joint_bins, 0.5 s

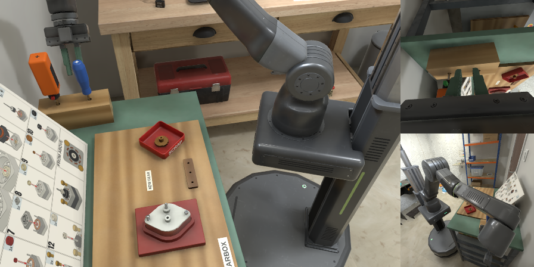R joints -1 59 39 32 97 67, 698 74 969, -24 52 -82, -91 -42 0, 20. Torso joints 435. Base. Camera 178 780 1564, 15 -67 -73, -98 -22 0

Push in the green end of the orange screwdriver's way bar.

119 151 83 132 142 147 47 128 128 128 128
